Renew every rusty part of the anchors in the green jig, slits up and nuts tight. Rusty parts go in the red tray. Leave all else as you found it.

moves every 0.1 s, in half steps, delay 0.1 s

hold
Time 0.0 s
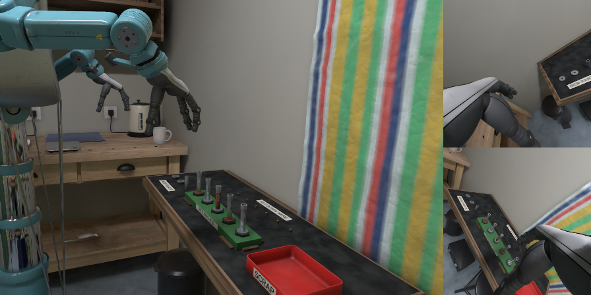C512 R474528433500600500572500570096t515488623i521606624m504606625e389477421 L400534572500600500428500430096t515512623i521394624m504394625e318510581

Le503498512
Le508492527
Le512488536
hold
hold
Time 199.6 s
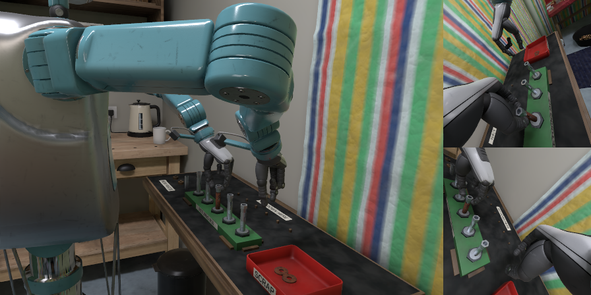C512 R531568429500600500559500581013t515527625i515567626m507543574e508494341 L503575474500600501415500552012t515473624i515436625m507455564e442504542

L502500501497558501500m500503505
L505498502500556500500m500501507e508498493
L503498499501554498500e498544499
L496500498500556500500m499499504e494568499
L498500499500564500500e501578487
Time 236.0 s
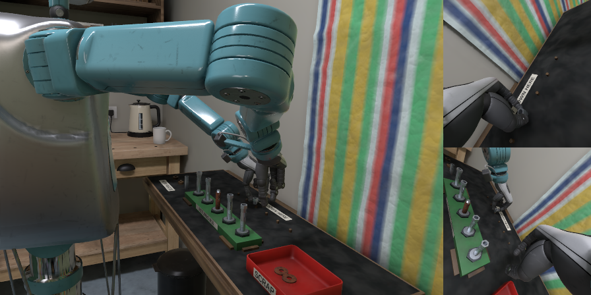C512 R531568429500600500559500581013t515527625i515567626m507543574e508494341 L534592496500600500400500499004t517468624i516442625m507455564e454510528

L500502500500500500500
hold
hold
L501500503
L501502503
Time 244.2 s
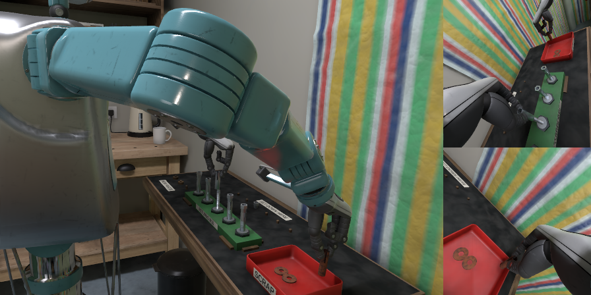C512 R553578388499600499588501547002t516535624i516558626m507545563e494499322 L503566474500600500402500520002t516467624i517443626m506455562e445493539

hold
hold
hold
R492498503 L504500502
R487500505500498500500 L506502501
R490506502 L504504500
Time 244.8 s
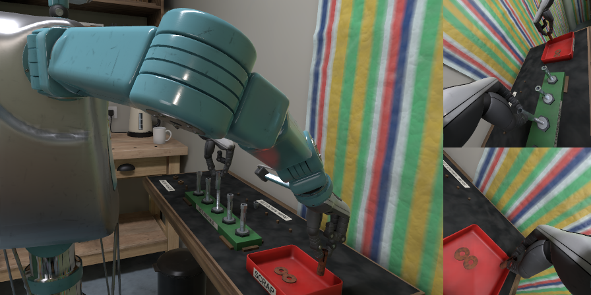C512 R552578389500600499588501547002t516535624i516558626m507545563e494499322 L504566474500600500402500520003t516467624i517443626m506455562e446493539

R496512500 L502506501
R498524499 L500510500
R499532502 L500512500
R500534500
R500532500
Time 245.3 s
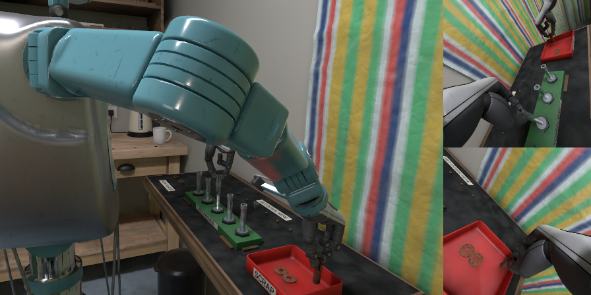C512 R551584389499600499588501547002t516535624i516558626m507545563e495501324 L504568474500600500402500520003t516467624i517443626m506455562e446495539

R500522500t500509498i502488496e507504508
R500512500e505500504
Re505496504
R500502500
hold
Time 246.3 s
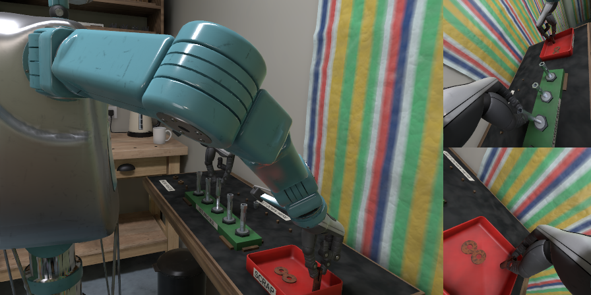C512 R551588389499600499588501547002t516534624i516557626m507545563e496501325 L504572474500600500402500520003t516467624i517443626m506455562e446497539

L498542499
L498534499
L500522500e502512496
L500514500e504502495
Le500504500
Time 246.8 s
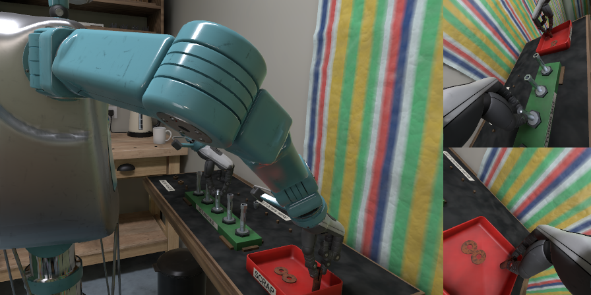C512 R551588389499600499588501547002t516534624i516557626m507545563e496501325 L504581474500600500402500520003t516467624i517443626m506455562e447503538

hold
R500500500
hold
Rt500508498i501491497 Lt501492498i501507497
Rt500503499i500497499 Lt500497499i500503499
Rt500499500i500501500 Lt500501500i500499500
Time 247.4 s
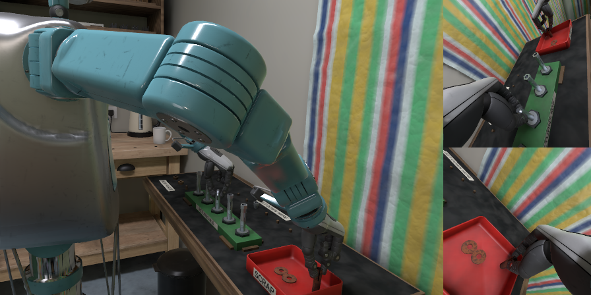C512 R551588389499600499588501547002t516534624i516557626m507545563e496501325 L504581474500600500402500520003t516467624i517443626m506455562e446504538

Rt500499500i500501500 Lt500502500i500499500
R500498500t500498500i500502500 L500498500t500502500i500498500
R500488500t500498500i500502500 L500488500t501502500i500498500
R499478502t500494500i499507500m500500502 L499472502t500505500i499493500m500500502
R497466516500498500500t500494500i499508500m500500504 L499444506t500511500i499488500e497454507
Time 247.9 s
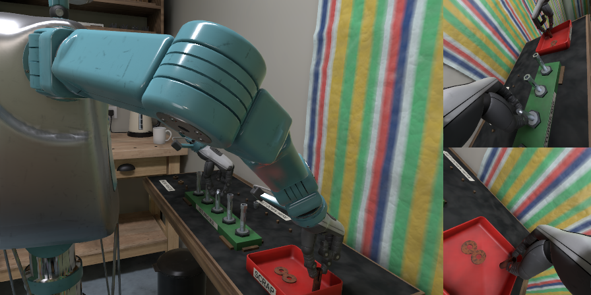C512 R551587389499600499588501547006t515531624i516560626m507545563e496501325 L504580474500600500402500520007t516469624i516441626m506455562e446503538

R494462537500494500500t500497500i499506499m500499504 L500424515500498500500t499511500i499487500m500501507
R490474570500490500500t500499500m500497505 L500412544t499507500m500503506
R485488601500488500500m499498505 L498412576500496500500m500501508
R480498621500486500500m499500503e555502573 L498424607500494500500e424442556
R481498625500484500500m500500502e556502585 L498444626499494502500m500499504e415456552
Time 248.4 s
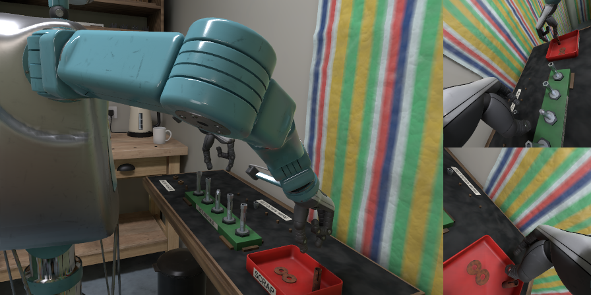C512 R548580406499600499584501554013t515527624i515568625m506542570e504500334 L503558486501600500402501518024t515481624i515426626m506457571e435486548

R480500627500484500500m500500502e551504591 L497470633499494502500e415478543
R480500627502484501500m500500502e545506595 L498490631500494500500
R482500628503484499500m500500502e538506601 L499498629500494500500
R482500626501484498500m500501502 L498500620502494501500
R480498627500482500500 L499500590502494501500
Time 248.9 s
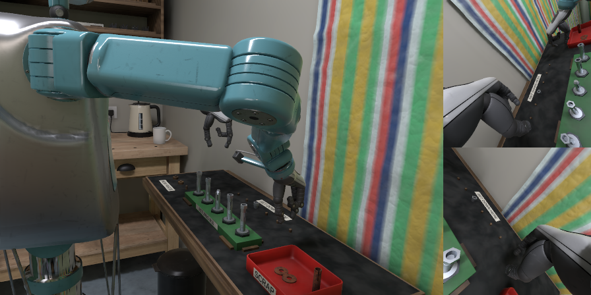C512 R543580440500600500575500566014t515526624i515568625m506542572e515502361 L502553520500600499401500512025t515481624i515426626m506456574e415484557

R478500626500482500500 L499500556
R481500625500484500500m500501501e504506612 L498500528
R481500625500484500500e495504612
R481498625503484499500e486506612
R480502622503484499500
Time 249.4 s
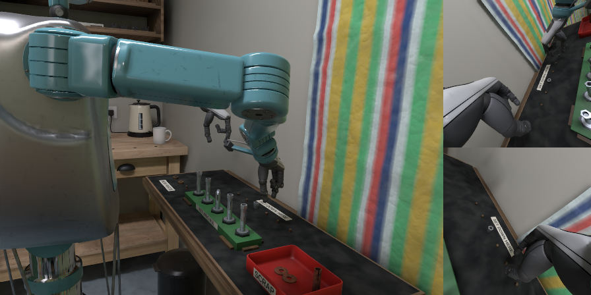C512 R538580470499600499565501576014t515526624i515568625m507543574e517503385 L502553531500600500401500510025t515481624i515426626m506456574e412485558

R484510607501486498500
R486524584501490498500
R493542549501494498500
R498556519
R503556503
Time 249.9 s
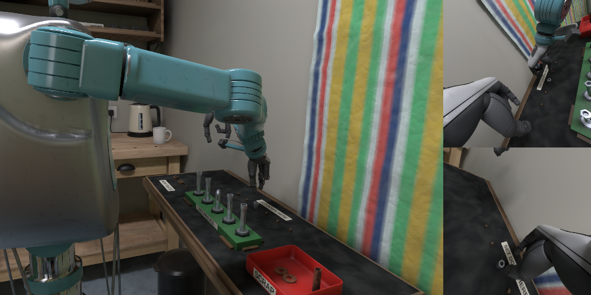C512 R534587496500600499556501583014t515527624i515568625m507544574e508512410 L502553531500600500401500510025t515481624i515426626m506456574e412485558

R502546501502500501500e488524512
R500530500
R500518500
hold
hold
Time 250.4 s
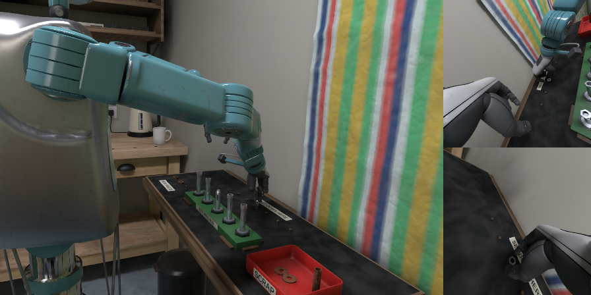C512 R534595496500600500556500583014t515527624i515568625m507544574e506516412 L502553531500600500401500510025t515481624i515426626m506456574e412485558

hold
R500500500500494500500t500505500i500496500
R501500498500488500500
Ri501496500
Rt500504500i501496500
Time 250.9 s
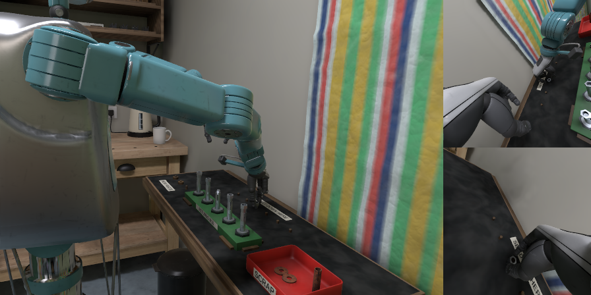C512 R534596496500600500553500585010t515530624i515565625m507544574e506516411 L502553531500600500401500510025t515481624i515426626m506456574e412485558

R497502501t500504500i501496500
R498500499t500504500i500496500
R500488500t500499500i500498500
R500474500t500503499i500497499
R496450498500492500500t501507498i501494498m500500497
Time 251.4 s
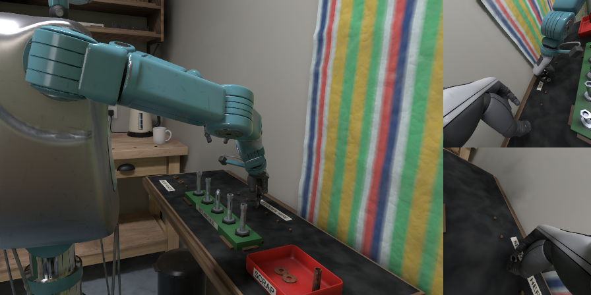C512 R534595496500600500552500586005t515533625i516562626m507544574e506516411 L502553531500600500401500510025t515481624i515426626m506456574e412485558

R492430494500482500500t501511497i501491497
R483418488500466500500m500500497
R477416483498448499500i501491497m500500497
R473428481500438500500t501510497m500500497
R470446480499434502500m500500497
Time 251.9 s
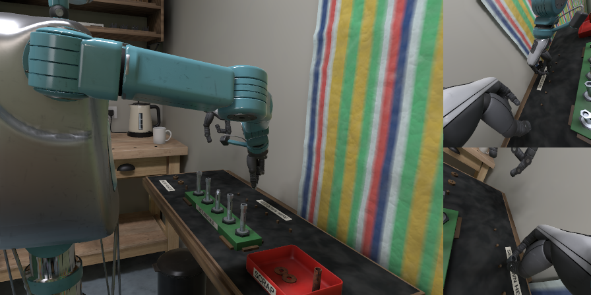C512 R531577493501600500530500595003t515534624i516561625m507544571e512506403 L502553531500600500401500510025t515481624i515426626m506456574e412485558

R470468480499432502500m500500497
R470488480499432502500
R470500480499432502500m500500497e494522508
R470500480500432500500
R470500480500432500500t500510497m500500497
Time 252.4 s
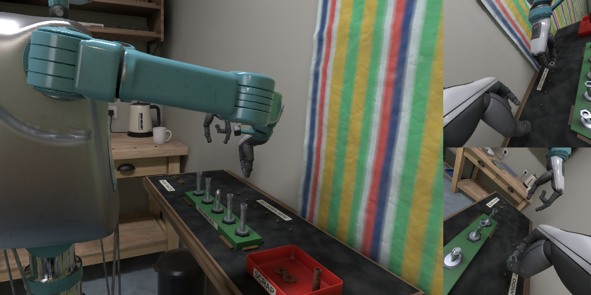C512 R523569488500600500470500595003t515534624i516560625m507544567e513509399 L502553531500600500401500510025t515481624i515426626m506456574e412485558

R469502477500432500500
R471500478498432499500
R470500480498432499500t501510497m500501499
R469500481500432500500
R470502480500432500500e480492544
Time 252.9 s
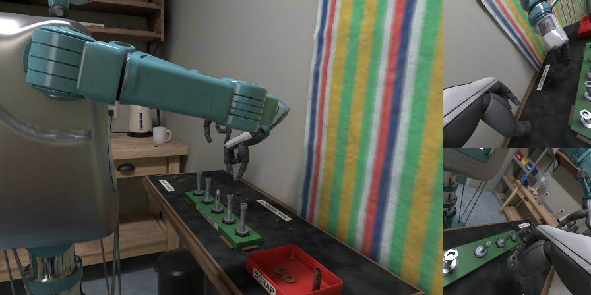C512 R514569482500600500416500554003t515534624i516560625m507545563e509512409 L502553531500600500401500510025t515481624i515426626m506456574e412485558

R471500478498432499500e479488546
R471500478498432499500e478492543
R470504480498434499500e478498538
R472506480498436499500e480498535
R474512484500444500500
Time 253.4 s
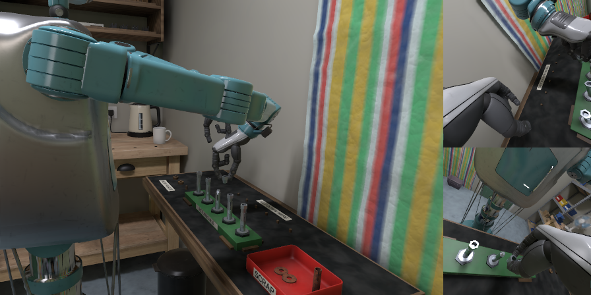C512 R506570476500600500400500495003t515534624i516560625m507545563e503510419 L502553531500600500401500510025t515481624i515426626m506456574e412485558

R480516486500456500500
R489514491500472500500
R495510496498488499500
R498506499
R500502500500500500500
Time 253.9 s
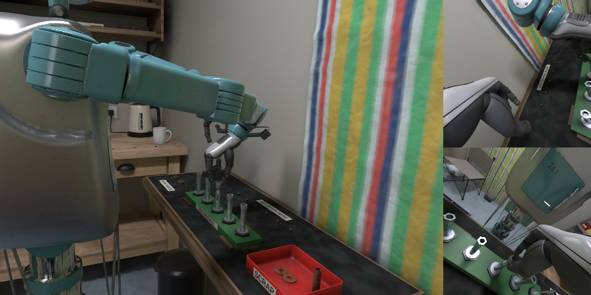C512 R502573474500600500406501467003t515534624i516560625m507545563e501512421 L502553531500600500401500510025t515481624i515426626m506456574e412485558

R500500500
hold
hold
R502500501
R504502500
R504504500
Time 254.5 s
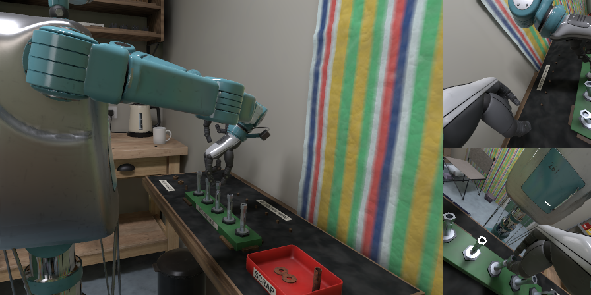C512 R502573474500600500406501467003t515534624i516560625m507545563e501512421 L502553531500600500401500510025t515481624i515426626m506456574e412485558

R502506501
R500506500
R500504500
hold
hold
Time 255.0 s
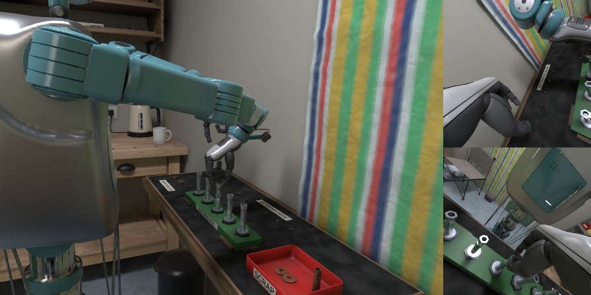C512 R503574474500600500406500467003t515534624i516560625m507545563e500512422 L502553531500600500401500510025t515481624i515426626m506456574e412485558

R497502501500542500500
R497502501500584500500e552510414
R501502498500604500500
R501502498502606501500
R500502500502606501500e537504389
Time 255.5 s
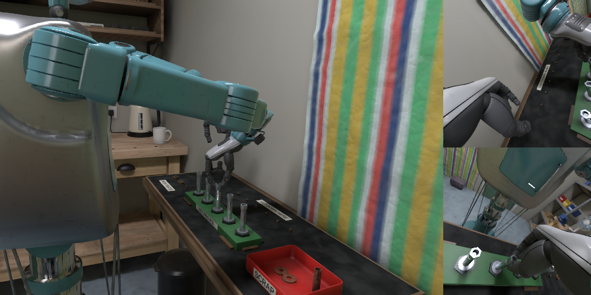C512 R503574474501600499401501515003t514534624i516560625m507545563e508514408 L502553531500600500401500510025t515481624i515426626m506456574e412485558

R500500500502604501500
R500500500502598501500
R500502500502590501500e515474439
R500502500502582501500
R500502500502578501500e505480469
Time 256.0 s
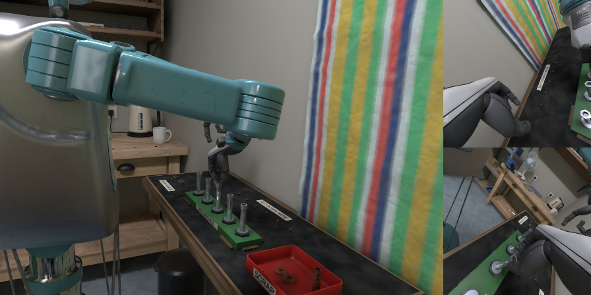C512 R503574474501600499457502590003t514534624i516560625m507545563e516509383 L502553531500600500401500510025t515481624i515426626m506456574e412485558

R500502500501576503500
R500502500501578503500
R500502500502584501500
R502502501503590499500t503510497i501492498
R502502501501598498500
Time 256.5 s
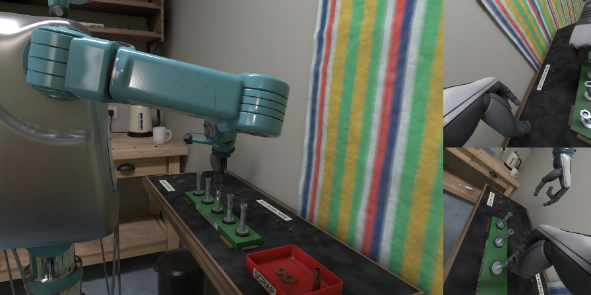C512 R503574474500600499528501596003t514534624i516560625m507545563e515514382 L502553531500600500401500510025t515481624i515426626m506456574e412485558

R502502501500604500500
R502502501500606500500e478538573
R501502498500606500500
R501502498498606499500
R499502497498590499500e462528575
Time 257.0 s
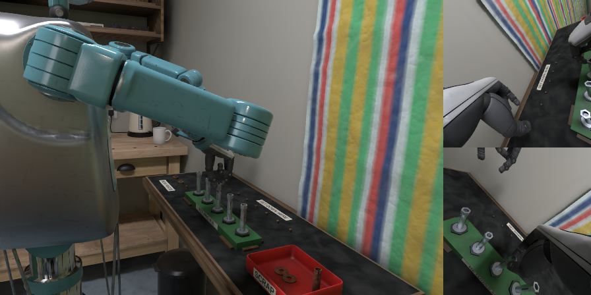C512 R503574474499600501594500534003t515535624i516561625m507545563e508525400 L502553531500600500401500510025t515481624i515426626m506456574e412485558

R498502499498552499500
hold
hold
hold
Rt501506498i501495498
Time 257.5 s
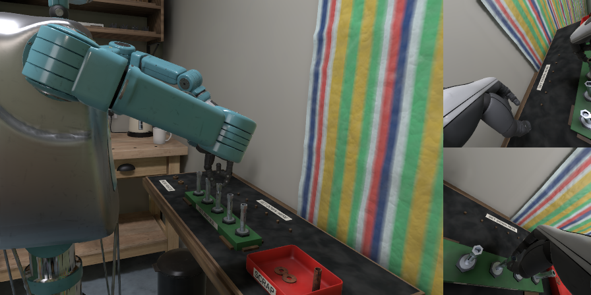C512 R503574474500600500600500502003t515535624i515561625m507545563e505526405 L502553531500600500401500510025t515481624i515426626m506456574e412485558

R501502498499498502500t500501500i500499500
R501500498499494502500t500499500i500501500
R500500500500484500500t500499500i500502500
R502502501500450500500t500498500i500502500
R502500501500414500500t500497500i500503500e535470432
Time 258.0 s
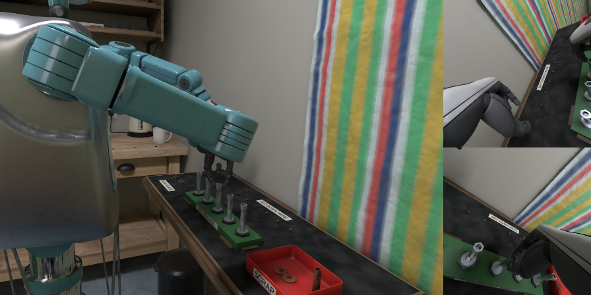C512 R503575474499600500598501520006t515532624i516563625m507545563e507525401 L502553531500600500401500510025t515481624i515426626m506456574e412485558

R500500500500396500500t500496500i500503500
R500498500500392500500t500498500i500501500
R500498500500392500500e525458426
R498500499500394500500t501499500m500499504
R498500499499402502500i500501500m500498507e515446467
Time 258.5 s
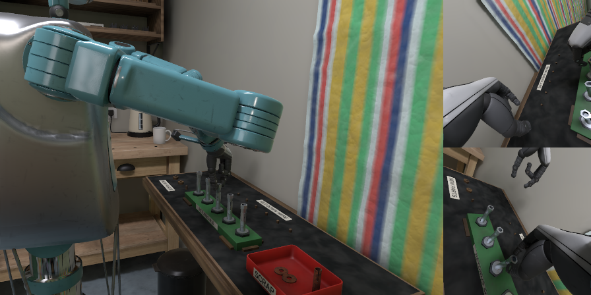C512 R503575473500600499540501592010t515529624i516565625m507545564e515515382 L502553531500600500401500510025t515481624i515426626m506456574e412485558

R500498500501414503500t500498500m500497505
R501496503502422501500m500498504
R503498503502426501500m499499503
R503498503500428500500
R500500500500424500500m500500502e492538523
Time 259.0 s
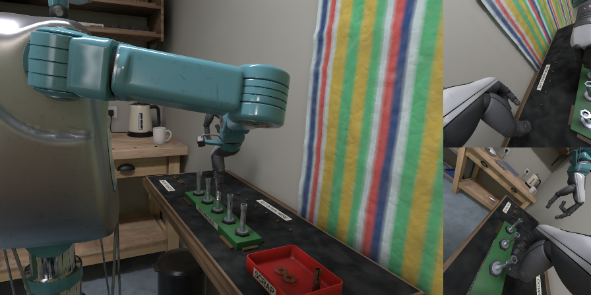C512 R503574474501600499469501595011t515528624i516566625m506542571e516507383 L502553531500600500401500510025t515481624i515426626m506456574e412485558

R497500501500414500500m500501502
R496500498499404502500
R497498501500396500500
R497500501500394500500m500501501
R498500499500392500500m500501501
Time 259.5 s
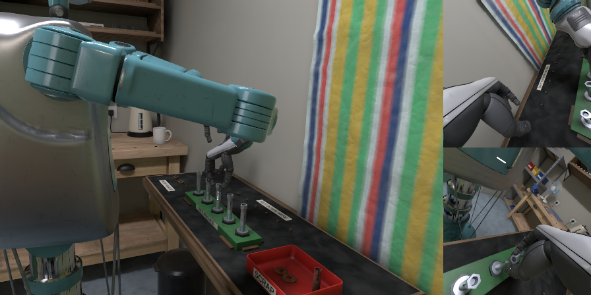C512 R503574474500600500407500537012t515528624i516566625m506543573e511515401 L502553531500600500401500510025t515481624i515426626m506456574e412485558

R498498499498402499500m500501501
R498498499499440497500
R501500498499478497500
hold
hold
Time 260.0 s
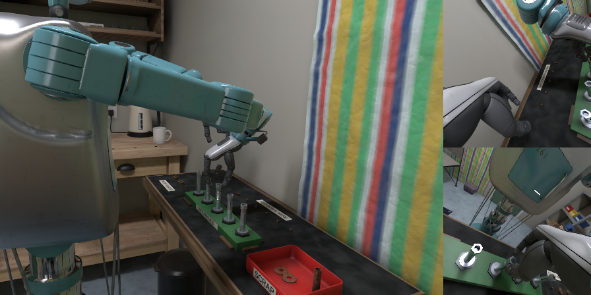C512 R502574473500600500400500491012t515528624i516566625m506543574e505514414 L502553531500600500401500510025t515481624i515426626m506456574e412485558

hold
hold
R500500500500502500500t500505500i500496500
R500500500500504500500
R500500500500506500500i500496500
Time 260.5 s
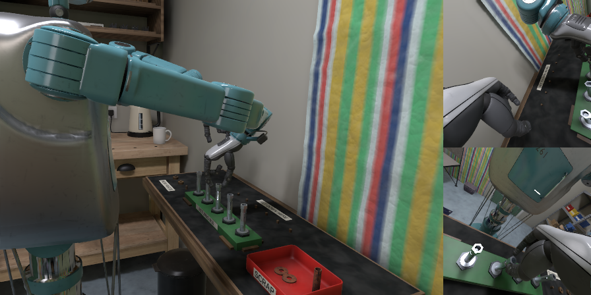C512 R502574473500600500400500492009t515530624i516565625m506543574e505514414 L502553531500600500401500510025t515481624i515426626m506456574e412485558

R500500500500506500500t500504500i500495500
R502500501500510500500t500504500
R502500501500518500500t500499500
R500502500500550500500t500503499i500497499e527500446
R500502500501586498500t501508497i501493497m500500497
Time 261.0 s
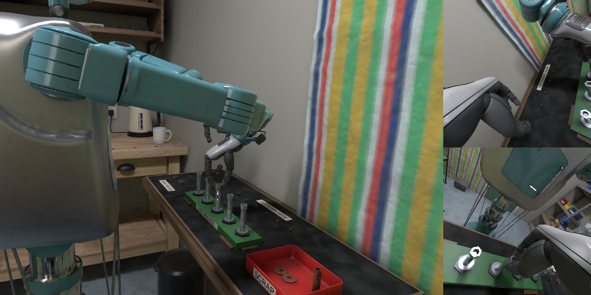C512 R502574474500600500400500506005t515532625i516561626m506543574e506515412 L502553531500600500401500510025t515481624i515426626m506456574e412485558

R503500499500602500500t502512497i502491497
R502500501502604501500t502511497m500500497
R502500501502598501500m500500497e521486415
R500500500502590501500i501491497m500500497
R500500500502584501500m500500497
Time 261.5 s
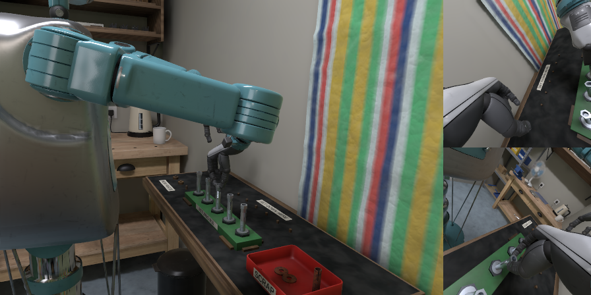C512 R503574474501600499442502581003t515534624i516560625m506544570e514514388 L502553531500600500401500510025t515481624i515426626m506456574e412485558

R500500500502580501500e506482463
R500500500502576501500m500500497
R500500500502578501500
R500500500500582500500
R502500501500588500500t502510497m500500497
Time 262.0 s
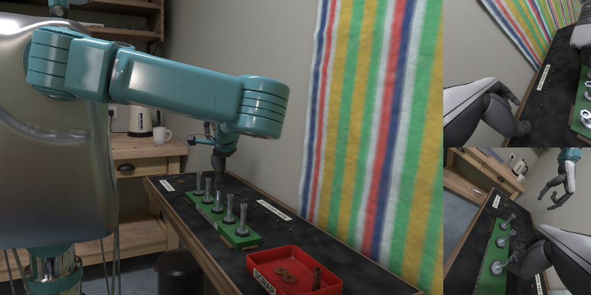C512 R503574473500600499517501598003t515534624i516560625m507544566e516513380 L502553531500600500401500510025t515481624i515426626m506456574e412485558

R502500501502598501500
R502500501502604501500
R502500501501606498500m500501499
R502500501501608498500e470534585
R500500500500608500500
